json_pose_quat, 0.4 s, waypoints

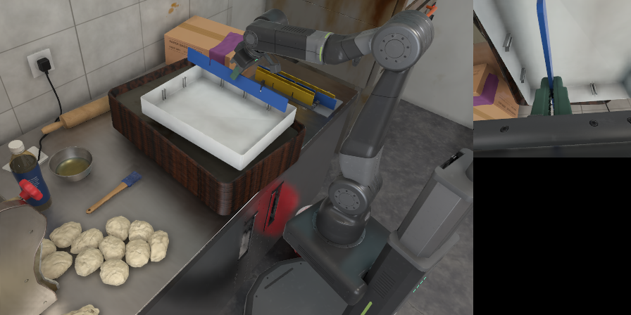R 541 67 1105, 44 11 -89, -26 97 -1, 4. Base. Camera -266 757 1766, 53 -48 -69, -61 -79 8
{"arm": {"position": [0.541, 0.067, 1.105], "rotation": [0.233, -0.127, 0.964, 0.028], "gripper": 0.004}, "base": [0.000, 0.000, 0.000]}

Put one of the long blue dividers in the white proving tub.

{"arm": {"position": [0.518, 0.183, 1.089], "rotation": [0.240, -0.131, 0.961, 0.034], "gripper": 0.000}}
